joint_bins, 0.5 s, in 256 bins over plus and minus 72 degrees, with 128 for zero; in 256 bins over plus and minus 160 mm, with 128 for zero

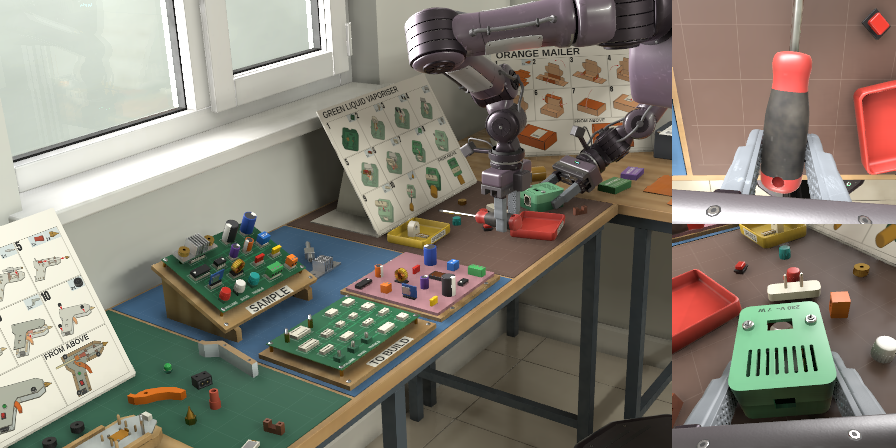R joints 61 46 -121 84 13 26 -125, 455 -67 758, 20 87 -45, 97 -23 0, 66. L joints 85 53 -118 121 -62 -18 -18, 335 201 805, -1 -1 -100, 15 -99 1, 33. Torso joints 743. Base. Camera -827 1508 1478, 75 -56 -36, -62 -78 -6

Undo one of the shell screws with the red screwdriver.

128 128 128 128 128 128 128 129 125 145 143 117 148 185 105 0 128 128 128 128
